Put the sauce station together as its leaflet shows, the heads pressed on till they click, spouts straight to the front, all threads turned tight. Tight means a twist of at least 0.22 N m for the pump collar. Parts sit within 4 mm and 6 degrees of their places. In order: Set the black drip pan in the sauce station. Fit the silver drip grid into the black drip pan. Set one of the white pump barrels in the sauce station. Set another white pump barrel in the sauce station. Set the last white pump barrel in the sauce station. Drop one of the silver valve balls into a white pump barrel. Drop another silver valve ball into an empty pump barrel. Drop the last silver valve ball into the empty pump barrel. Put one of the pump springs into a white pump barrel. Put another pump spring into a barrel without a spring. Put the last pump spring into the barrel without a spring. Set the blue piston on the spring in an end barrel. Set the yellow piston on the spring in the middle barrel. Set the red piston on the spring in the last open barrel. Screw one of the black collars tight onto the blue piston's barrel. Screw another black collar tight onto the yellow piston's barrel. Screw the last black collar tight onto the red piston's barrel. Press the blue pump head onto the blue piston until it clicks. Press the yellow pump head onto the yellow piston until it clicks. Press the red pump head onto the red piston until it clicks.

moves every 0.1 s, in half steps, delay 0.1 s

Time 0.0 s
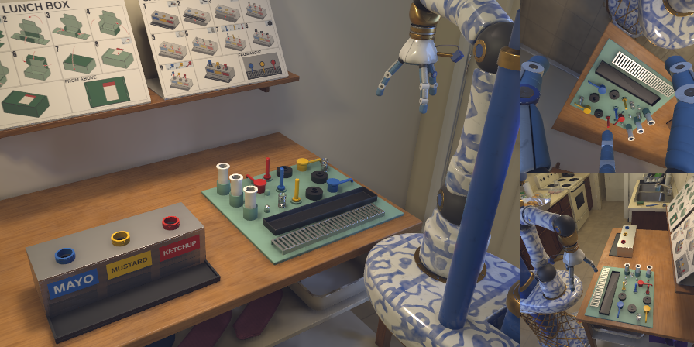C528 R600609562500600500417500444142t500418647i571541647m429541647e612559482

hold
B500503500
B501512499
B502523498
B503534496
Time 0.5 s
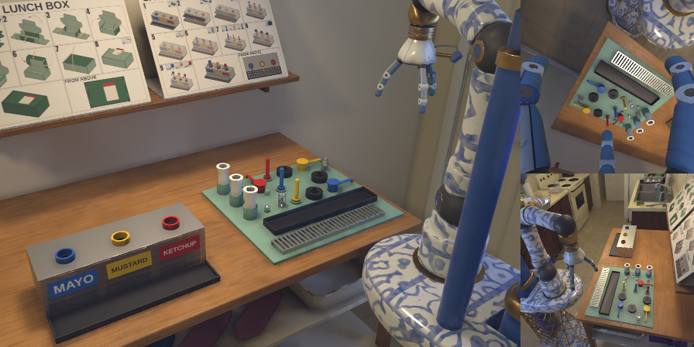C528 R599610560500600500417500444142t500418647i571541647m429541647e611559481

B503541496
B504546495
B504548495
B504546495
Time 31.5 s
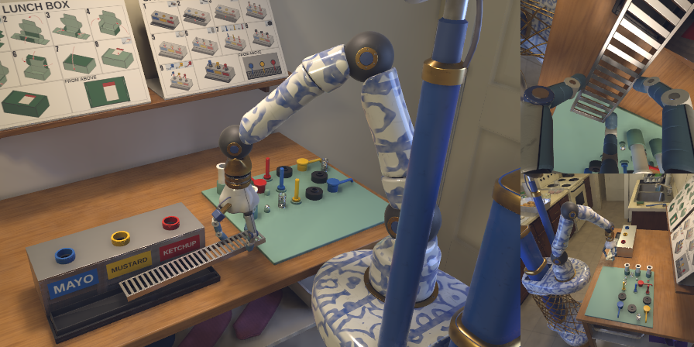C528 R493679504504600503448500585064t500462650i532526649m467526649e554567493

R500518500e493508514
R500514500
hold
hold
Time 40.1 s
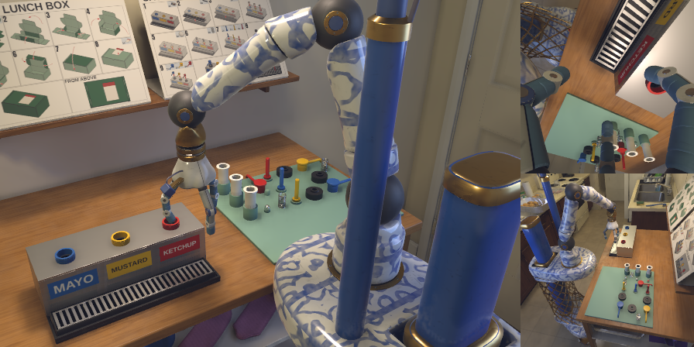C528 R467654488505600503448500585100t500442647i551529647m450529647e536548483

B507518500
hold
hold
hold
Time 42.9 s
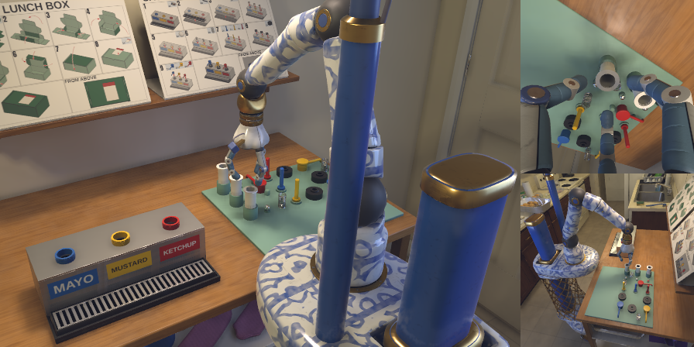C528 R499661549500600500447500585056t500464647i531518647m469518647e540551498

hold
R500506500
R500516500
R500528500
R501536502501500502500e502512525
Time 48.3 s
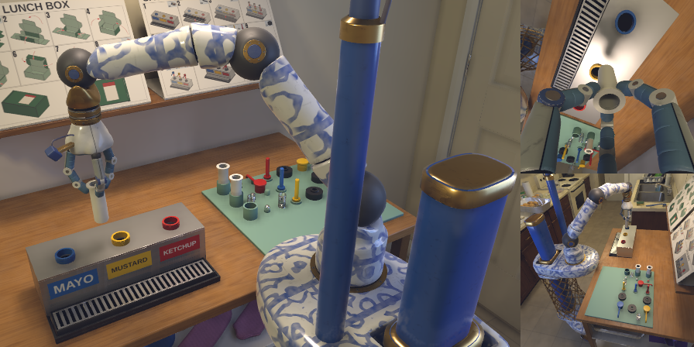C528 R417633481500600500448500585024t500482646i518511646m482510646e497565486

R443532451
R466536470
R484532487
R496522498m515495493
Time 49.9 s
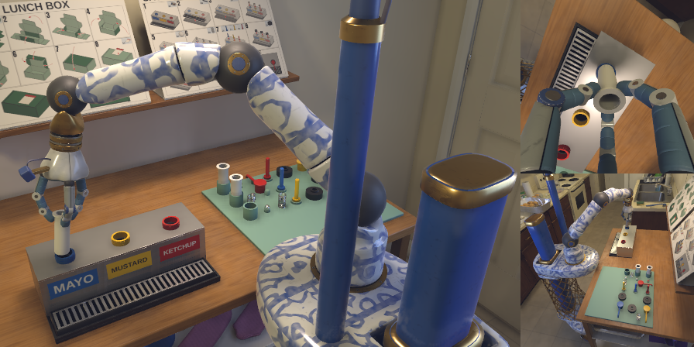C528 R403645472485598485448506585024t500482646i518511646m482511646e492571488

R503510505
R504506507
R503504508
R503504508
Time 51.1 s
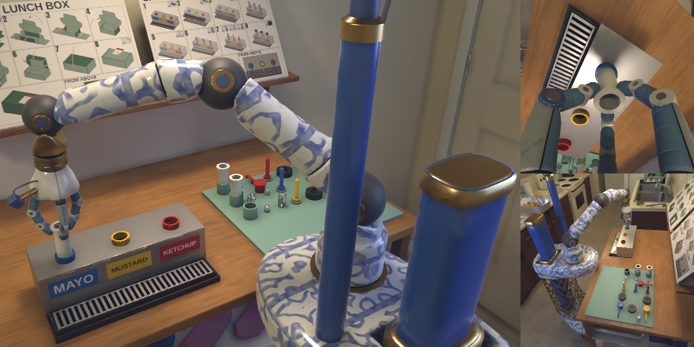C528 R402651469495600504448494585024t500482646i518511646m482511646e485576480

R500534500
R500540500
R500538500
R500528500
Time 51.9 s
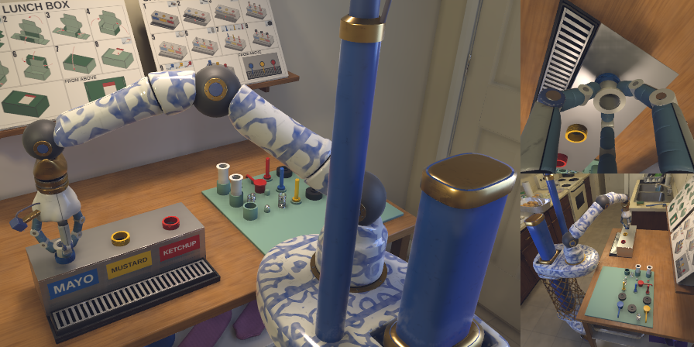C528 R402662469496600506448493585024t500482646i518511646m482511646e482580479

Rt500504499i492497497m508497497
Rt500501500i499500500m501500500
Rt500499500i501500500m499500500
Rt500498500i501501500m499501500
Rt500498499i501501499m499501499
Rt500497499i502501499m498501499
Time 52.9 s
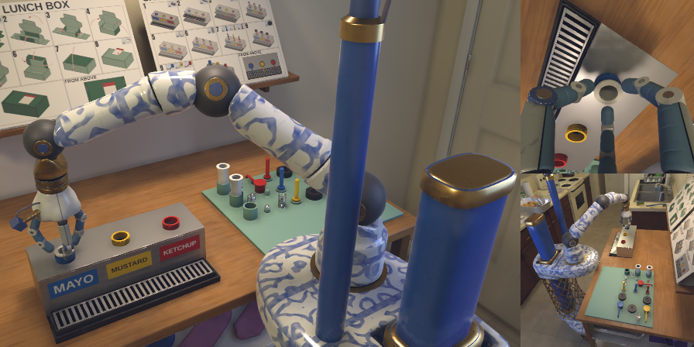C528 R402662469496600506448493585044t500471646i526516647m474515646e482580479

hold
Rt500499500
hold
hold
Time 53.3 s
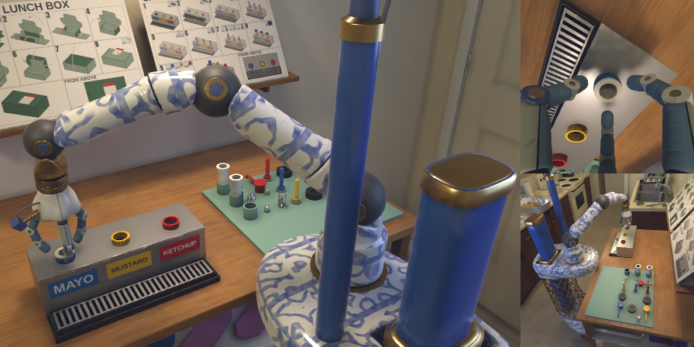C528 R402662469496600506448493585056t500465647i531518647m469518646e482580479

hold
hold
R500494500
R500484500
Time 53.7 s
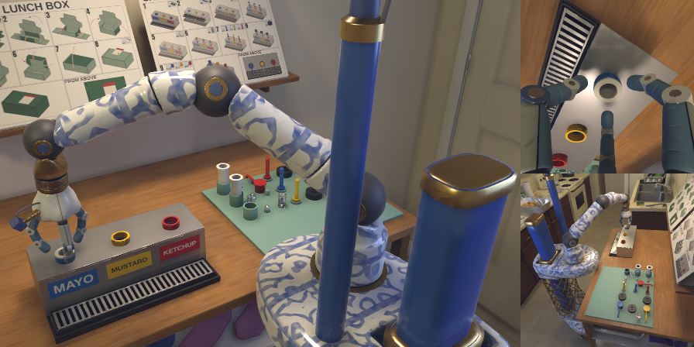C528 R402662469496600506448493585056t500464647i531518647m469518646e482580479

R501472502
R504460502
R513460513
R527470530
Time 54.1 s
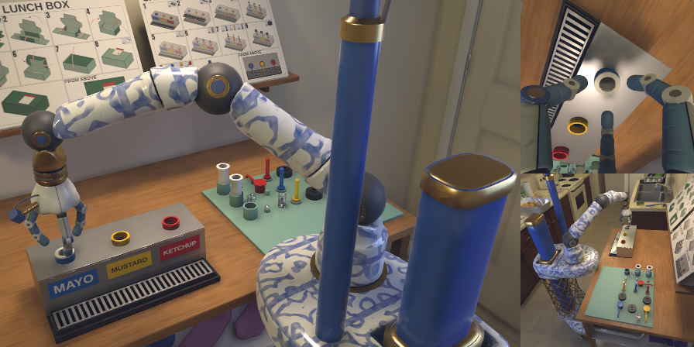C528 R402656469496600506448493585056t500464647i531518647m469518646e483578479

R545484552
R560496568499500498500
R568502577e557460546
R571504580499500498500
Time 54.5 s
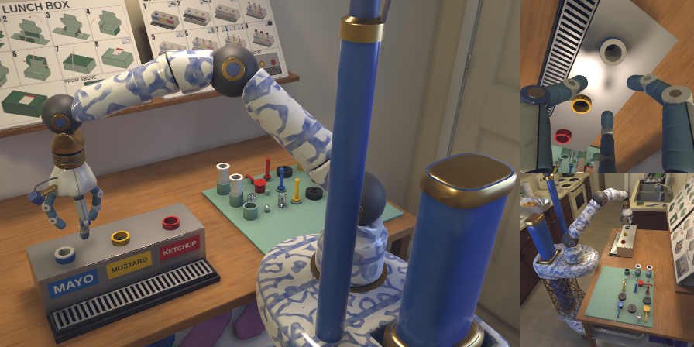C528 R411652479496600505448493585056t500464647i531518647m469518646e492570484

R572504582
R571504580498500497500
R572504582
R572504582
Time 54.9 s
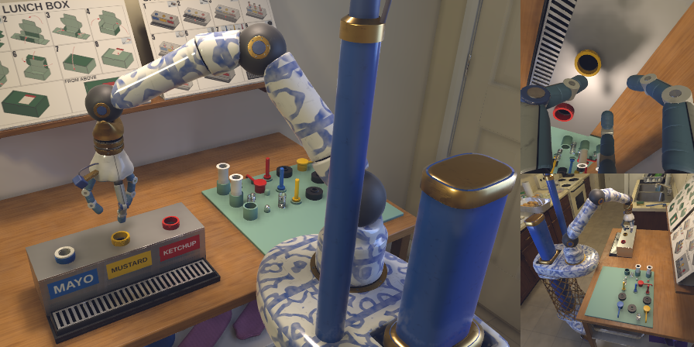C528 R426653496497600504447495585056t500464647i531518647m469518646e504563492

R572504582499500498500
R572504582
R572504582498500497500
R572504582498500497500e544492526
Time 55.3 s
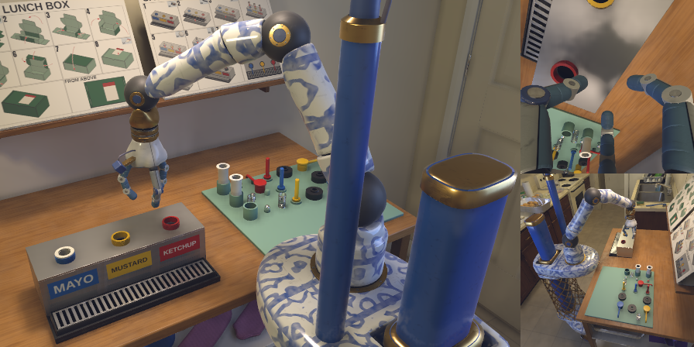C528 R441654513497600503447496585056t500464647i531518647m469518646e516558496

R569504581
R572506582499500498500
R571506580
R572504582499502498500
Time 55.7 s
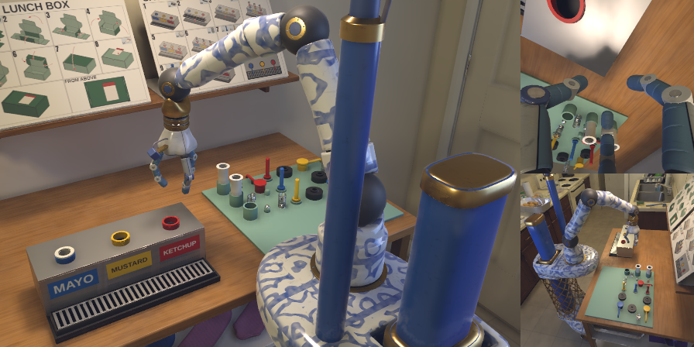C528 R456655530498600502447498585056t500464647i531518647m469518646e525556501

R572504582499502498500
R571504580499500498500
R570504583
R570504583499500498500
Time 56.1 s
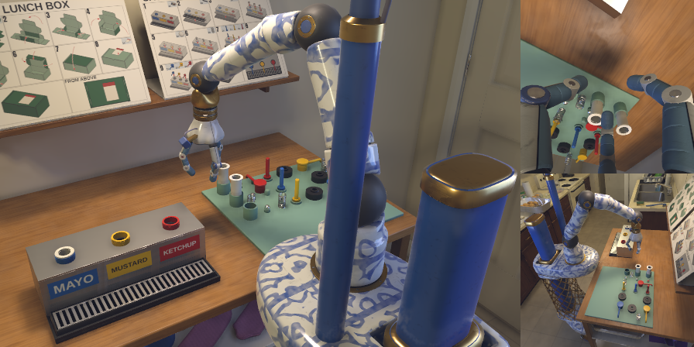C528 R472656547499600500448499585056t500464647i531518647m469518646e532556506

R565508575e530516533
R558514565
R541518547
R521518524
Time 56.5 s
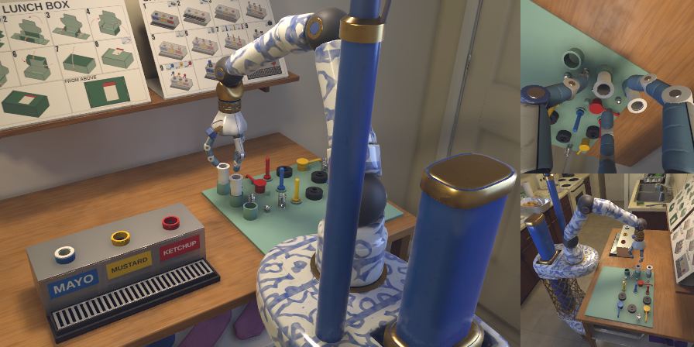C528 R486658563499600499448500585056t500464647i531518647m469518646e538559512

R508516509
hold
hold
hold
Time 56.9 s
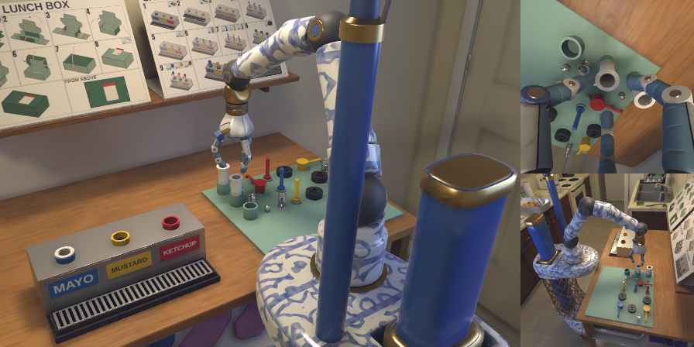C528 R489661566499600499448500585056t500464647i531518647m469518646e539561514

R500506500
R500516500
R500528500501500497500
R499538498
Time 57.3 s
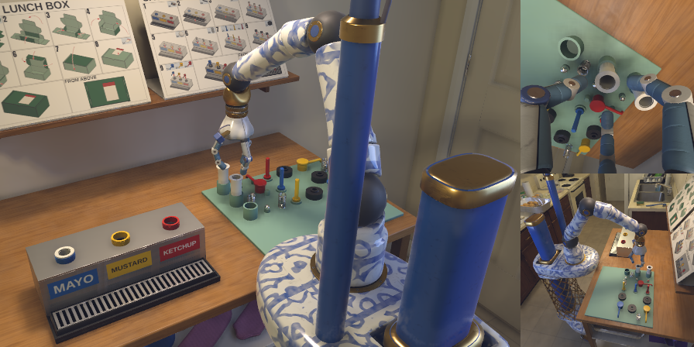C528 R489664566500600500448500585056t500464647i531518647m469518646e538561515

R499540498
R500536500
R500528500
R500520500
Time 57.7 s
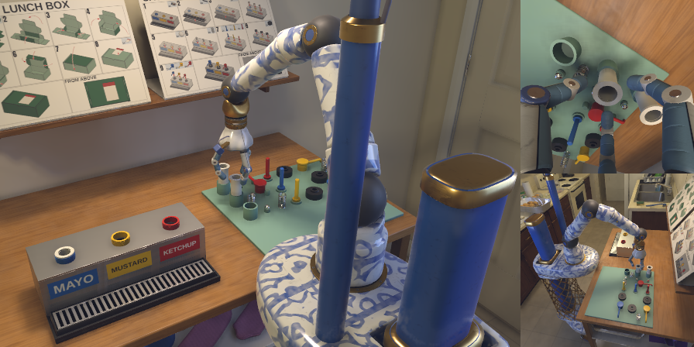C528 R489672566501600500448501585056t500464647i531518647m469518646e536564518

R500510500
hold
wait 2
Rt500505500i496498500m503498500
hold
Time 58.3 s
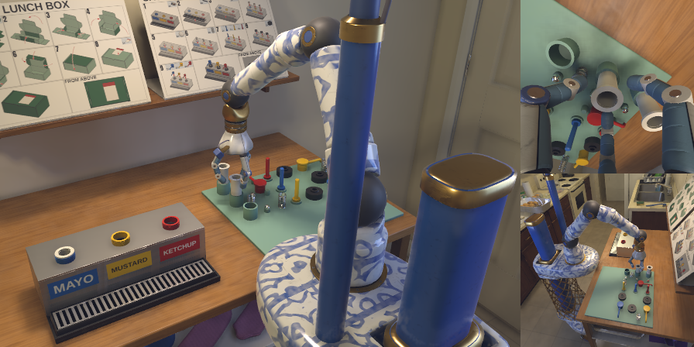C528 R489674566501600500448500585056t500464647i531518647m469518646e536565519

Rt500505500i496498500m503498501
Rt500505500i496497500m503498501
Rt500505500i496497500m504498500
Rt500505500i496498500m505497500
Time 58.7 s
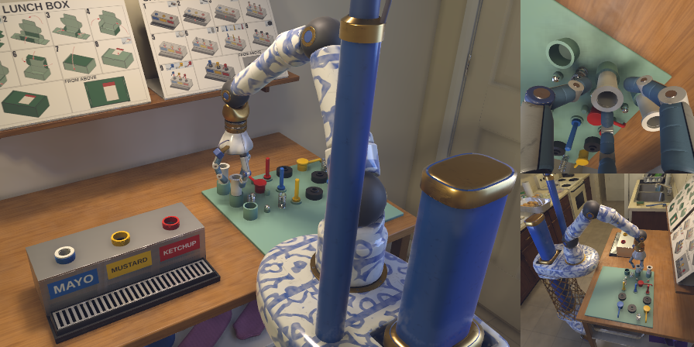C528 R489674566501600500448500585046t500471647i527515647m472516647e536565519

Rt500505500i496498500m505497500
Rt500505500i496498500m505497500
Rt500505500i496498500m505497500
Rt500505500i496498500m505497500
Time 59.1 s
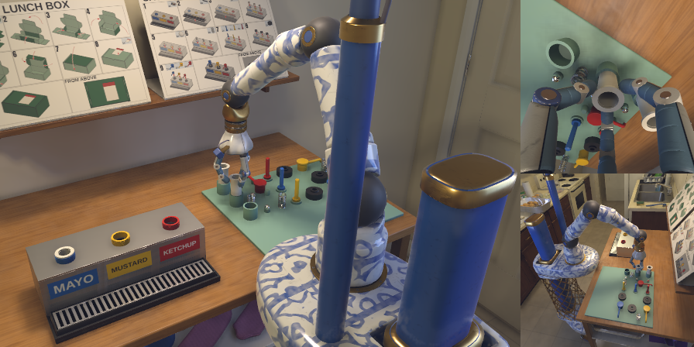C528 R489674566501600500448500585033t500477647i522513647m478513647e536565519

Rt500505500i496497500m505497500
Rt500501499i498499499m502499499
Rt500505497i493496496m507496496
Rt500509496i488493494m512493494
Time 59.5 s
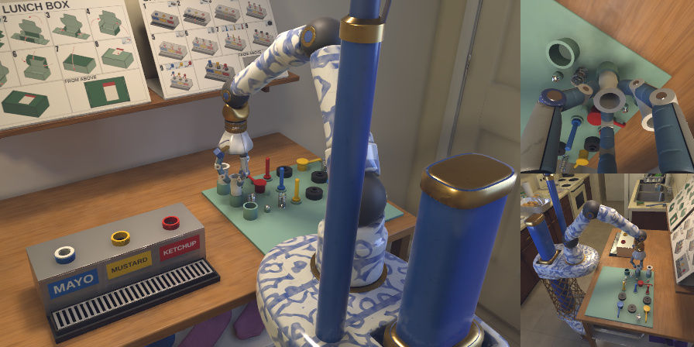C528 R489674566501600500448500585027t500481647i520511647m481511647e536565519

Rt500511495i486492493m514492493
Rt500510496
R500494500t500509496
R500484500
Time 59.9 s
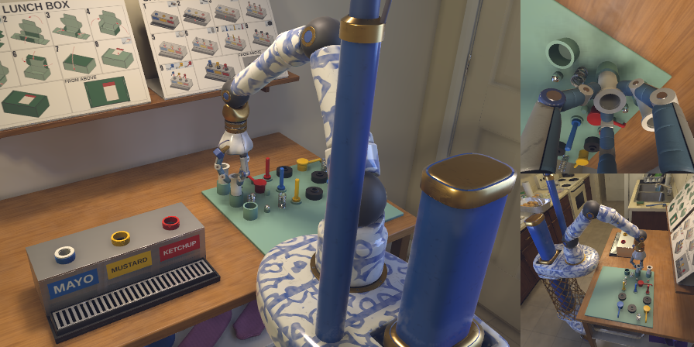C528 R489674566501600500448500585024t500482646i519511646m482510646e536565519

R500464500
R502442499
R497426495
R489420488
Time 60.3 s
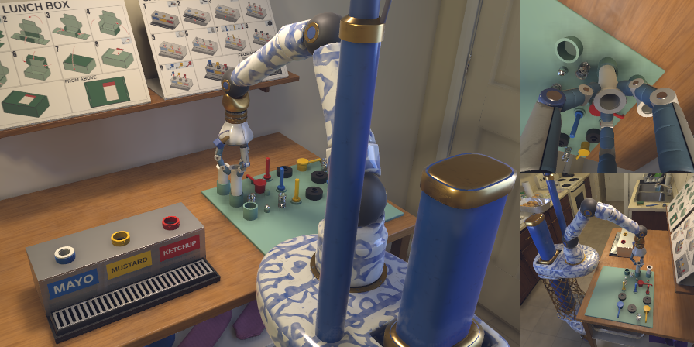C528 R489665566501600500448500585024t500482646i519511646m482510646e537562516

R477424470
R459434446
R446448428
R441462419e487482463
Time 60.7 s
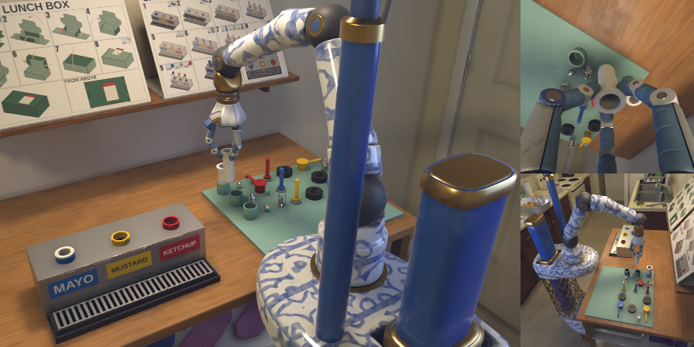C528 R482650558500600500448500585024t500482646i519511646m482510646e537556507

R438474414e486486468
R436480415m514494493
R435482414
R434484412
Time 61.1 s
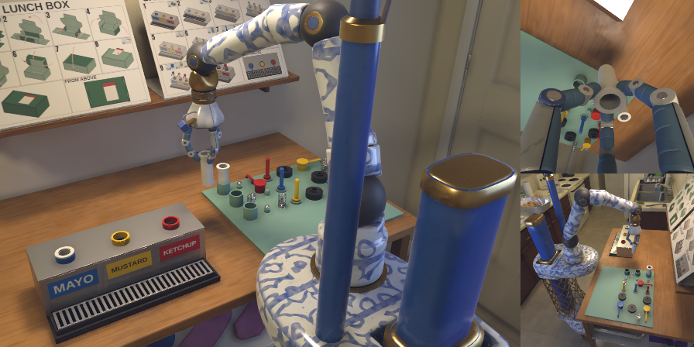C528 R469644540501600500448500585024t500482646i519511646m482511646e533553500

R435484414
R435484414
R436484415i485494493
R435484414
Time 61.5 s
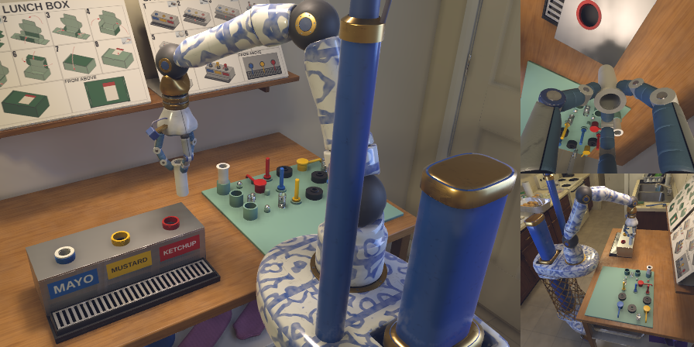C528 R455641522501600500448500585024t500482646i519510646m482511646e527552495

R435484414
R435484414499500503500
R435486414e458514492
R436490415e452520494
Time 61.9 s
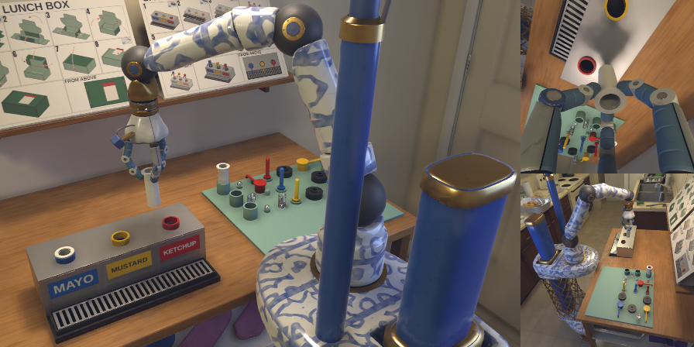C528 R441637504500600501448500585024t500483646i519511646m482511646e520554492

R441500424e451522492
R452514436
R467522455
R483524478
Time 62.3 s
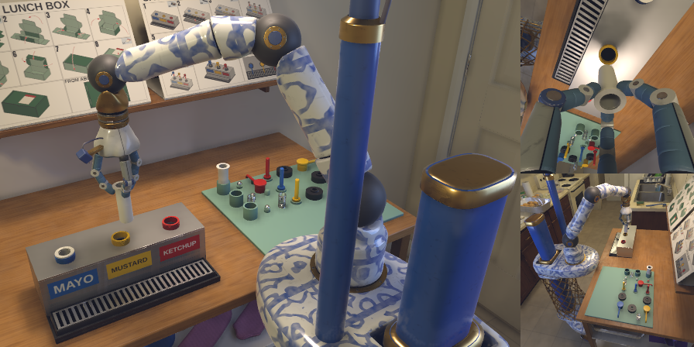C528 R429639489500600501448500585024t500483646i519511646m482511646e510558490

R496518493
hold
hold
hold
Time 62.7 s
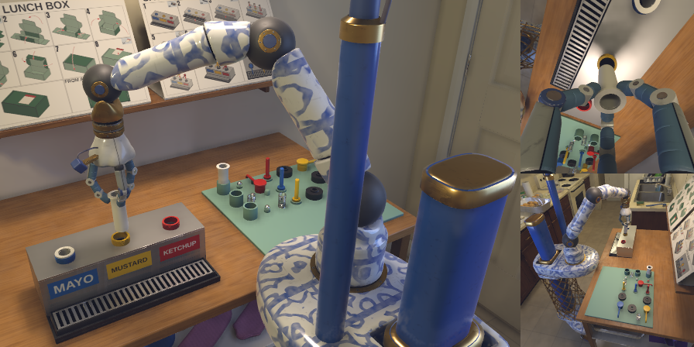C528 R428642487500600500448500585024t500483646i519511646m482511646e507560490

hold
R503502501496500505500
R504506502489500509500
R506508506485500513500
R506510506482502517500m515495493
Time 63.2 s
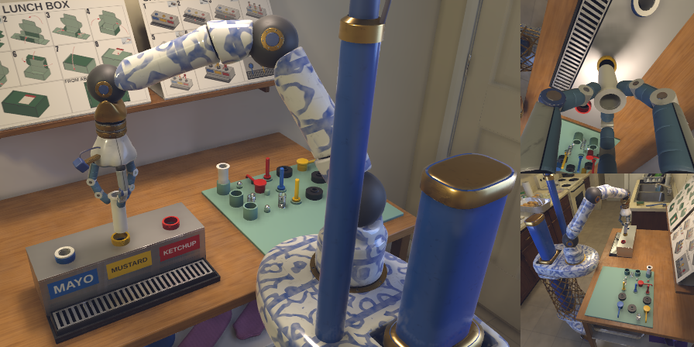C528 R428642487497600497448501585024t500483646i519511646m482511646e509559491

R507510503482502517500
R505510504486500512500
R502510503493500507500
R502510503497500502500
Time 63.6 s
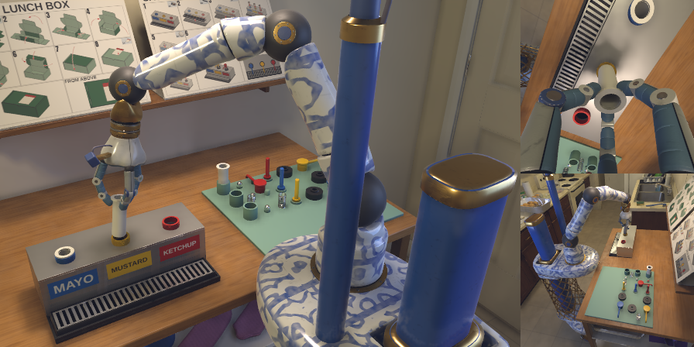C528 R429645487486598486448505585024t500483646i519511646m482511646e515557494

R503506505
R506506508
R506506508
R504506507
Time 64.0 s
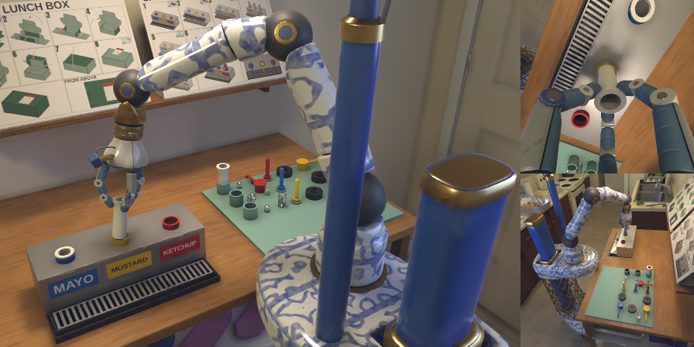C528 R429646488485598484448506585024t500483646i519511646m482511646e515557495

R500506500506500498500
R496508493511500495500
R492508484518500491500
R489510481523500487500
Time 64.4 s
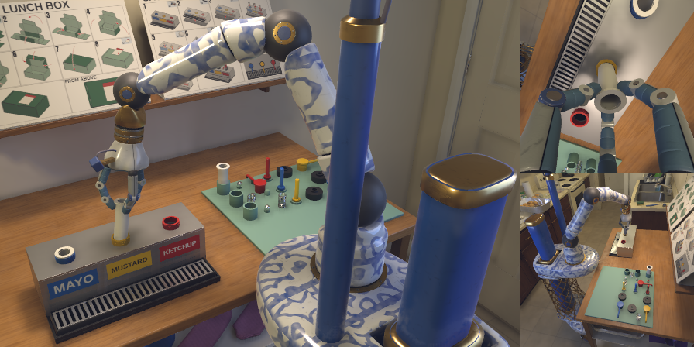C528 R430648489486598488448503585024t500483646i519511646m482511646e514558494

R488512479525500488500
R489514481524500489500
R495518489
R499524496
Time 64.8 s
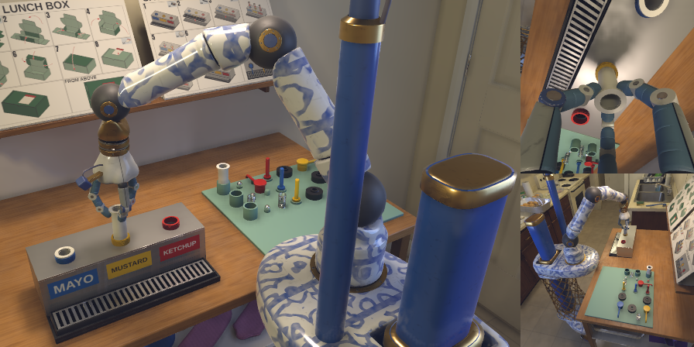C528 R427651485495600504448494585024t500483646i519511646m482511646e507559488

R503536501
R502542499
R500538500
R500528500
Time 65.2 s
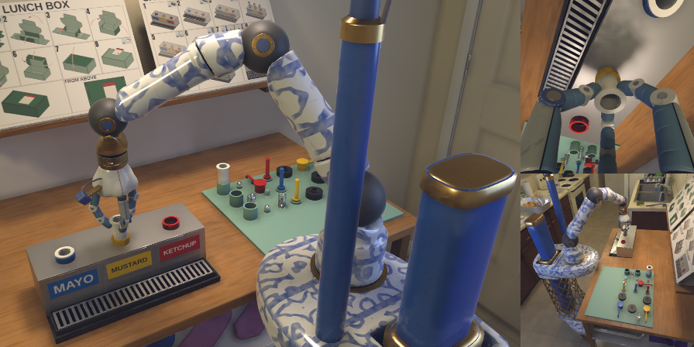C528 R427658484496600506448493585024t500483646i519511646m482511646e504561488

R500514500
R500504500
Rt500507497i485494493m514494494
hold
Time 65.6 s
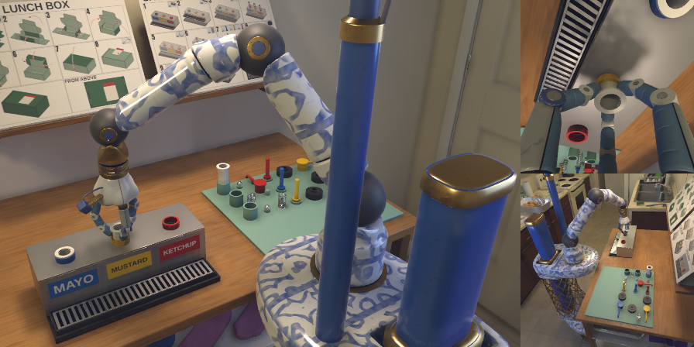C528 R427662484496600506448493585024t500483646i519511646m482511646e502563488

Rt500506498i488496495m511495495
Rt500502499i496498498m504498498
Rt500499500i501500500m500501500
Rt500499500i501500500m499501500
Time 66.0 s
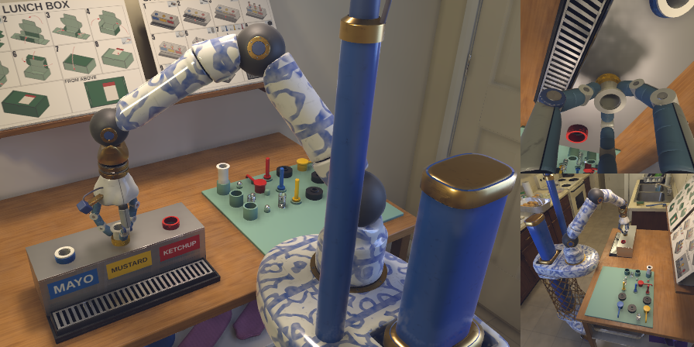C528 R427662485496600506448493585025t500482646i519512646m481511646e502563489

Rt500498500i501501500m499501500
Rt500498500i502501500m498501500
Rt500493500i505503500m496503500
Rt500487500i509505500m491505500
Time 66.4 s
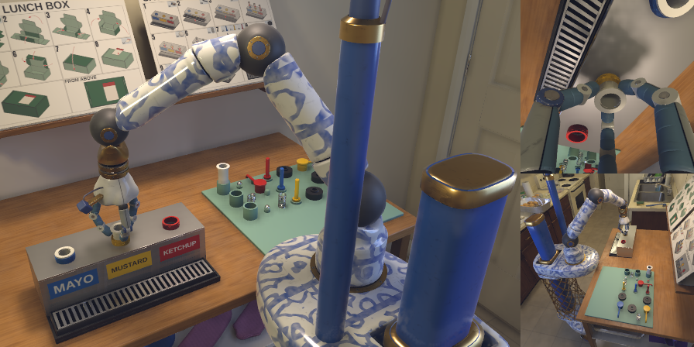C528 R427662485496600506448493585030t500480646i521513646m479512647e502563489

Rt500487500i510505500m490505500
Rt500491500i507504500
Ri502501500
hold
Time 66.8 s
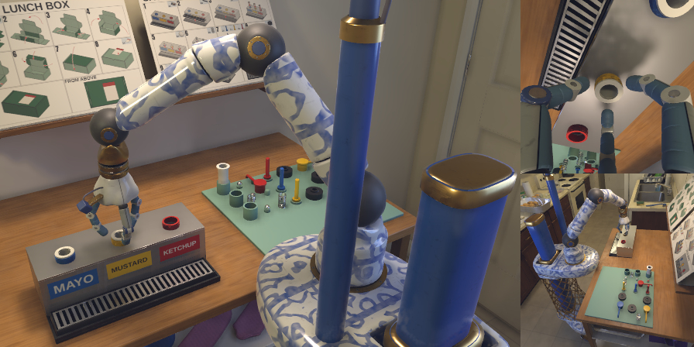C528 R427662485496600506448493585054t500466646i531518647m470518647e502563489

hold
hold
hold
hold
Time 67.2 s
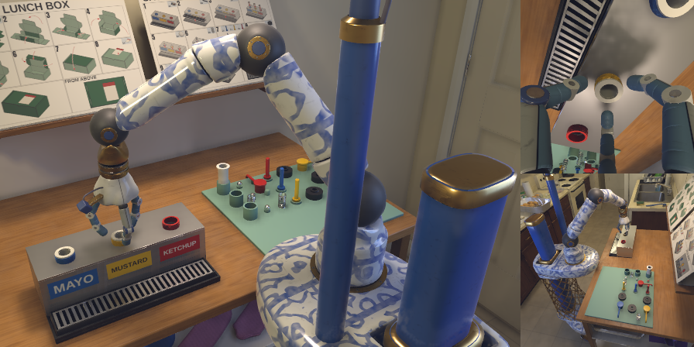C528 R427662485496600506448493585056t500465646i531518647m469518647e502563489

R500498500
R500490500
R500478500
R502464503e512492504
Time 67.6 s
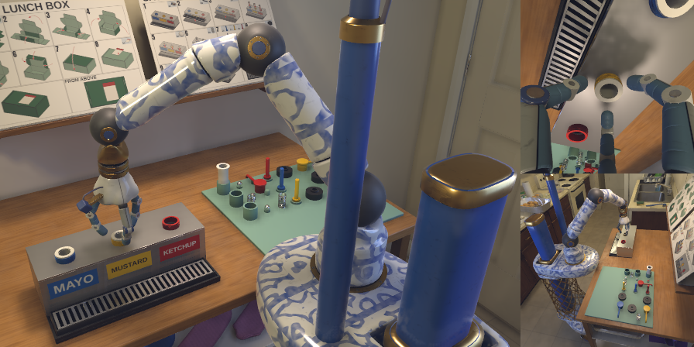C528 R427661485496600506448493585056t500465646i531518647m469518647e503562488

R504456509
R515464529
R527480551
R539494575499500498500
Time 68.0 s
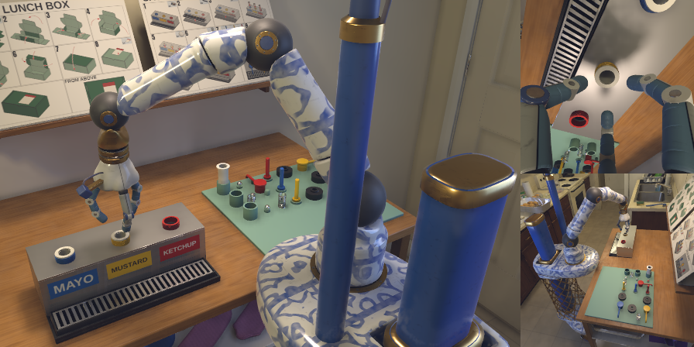C528 R429653487496600506448493585056t500465646i531518647m469518647e506560489

R546500590
R549504597499500498500
R550506599499500498500
R550506599498500497500
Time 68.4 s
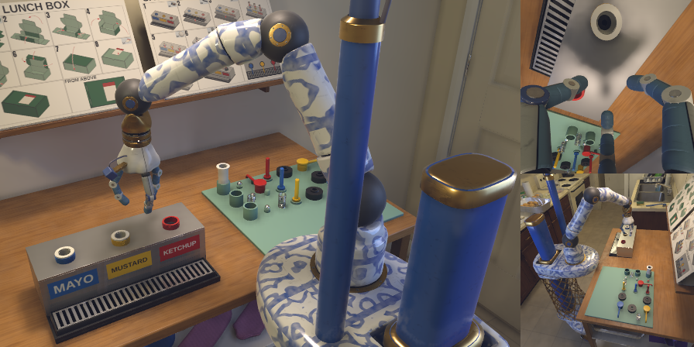C528 R438653505496600505448494585056t500465646i531518647m468518647e514557494

R550506599
R550506599499500498500
R550504599499500498500e528508539
R550504599
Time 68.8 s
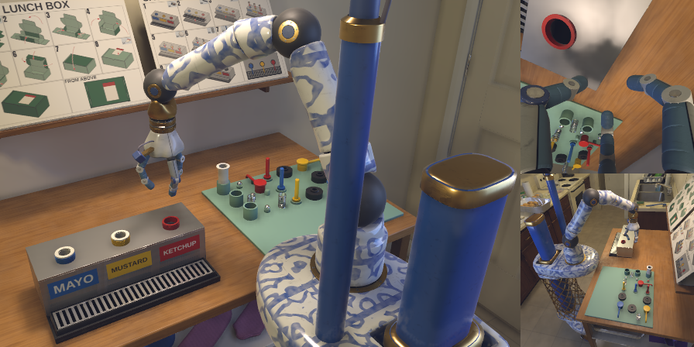C528 R449654526498600503447496585056t500465646i531518647m468518647e520558501

R551506601499500498500
R550506599499500498500
R549506597499502498500
R550506599499500498500
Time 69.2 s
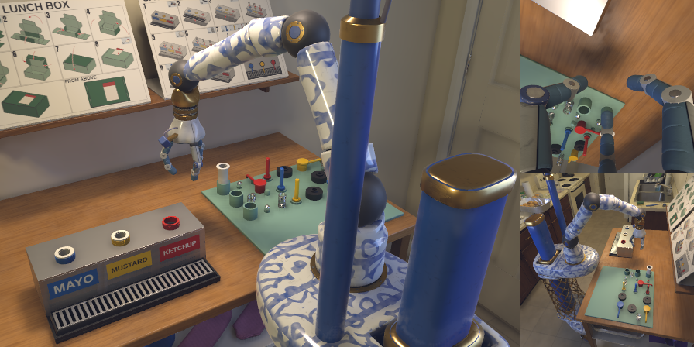C528 R459655547499600502447498585056t500465646i531518647m468518647e526560509

R550506599499500498500
R551504598
R547506596
R544510586e515536543
